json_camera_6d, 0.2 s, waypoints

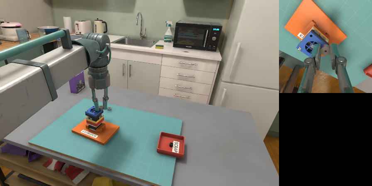R -147 47 647, -4 88 47, 93 -13 33, 18. Camera 1271, 4 -88 -47
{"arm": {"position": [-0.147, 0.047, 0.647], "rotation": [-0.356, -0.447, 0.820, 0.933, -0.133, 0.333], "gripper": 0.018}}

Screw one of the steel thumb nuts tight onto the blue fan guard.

{"arm": {"position": [-0.147, 0.047, 0.647], "rotation": [-0.542, -0.410, 0.733, 0.839, -0.224, 0.495], "gripper": 0.009}}
